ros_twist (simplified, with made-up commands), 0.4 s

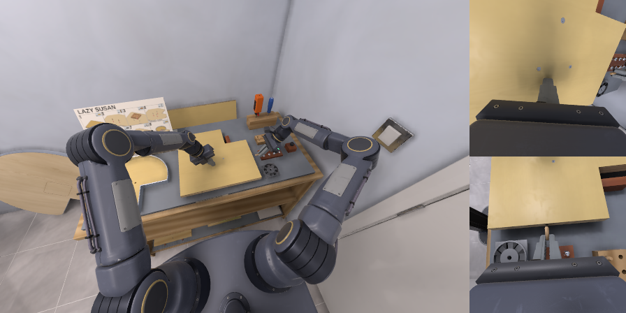R 536 -287 71, -1 57 -82, 100 1 0, 6. L 533 -22 73, 1 -44 -90, 1 -90 44, 0. Base. Head -14 52. Camera 42 -19 740, 60 -15 -79, -24 -97 0

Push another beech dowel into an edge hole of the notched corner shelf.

right_twist: {linear: {x: -0.001, y: 0.034, z: -0.034}, angular: {x: 0.02, y: -0.01, z: 0.00}}
right_gripper: {position: 0.000}
left_twist: {linear: {x: 0.000, y: 0.000, z: 0.000}, angular: {x: 0.00, y: 0.00, z: 0.00}}
left_gripper: {position: 0.000}
cmd_vel: {linear: {x: 0.000, y: 0.000}, angular: {z: 0.000}}
head: {pan: 0.00, tilt: 0.00}
